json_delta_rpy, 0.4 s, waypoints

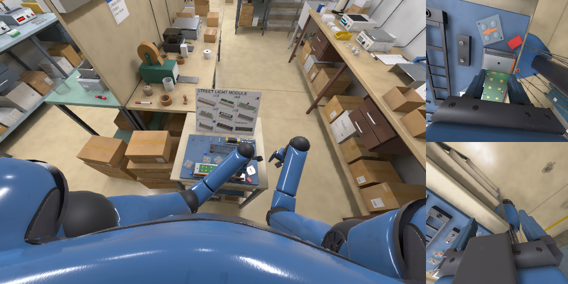R 451 -335 97, 0 0 -100, -59 -81 0, 94. L 406 -106 85, 0 0 -100, -100 1 0, 49. Base. Camera 99 6 845, 53 5 -84, 9 -100 0

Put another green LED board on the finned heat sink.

{"left": {"position": {"x": 0.4, "y": -1.8, "z": -6.0}, "rotation": {"roll": 0.5, "pitch": -0.4, "yaw": 0.5}, "grip": 0.40}}
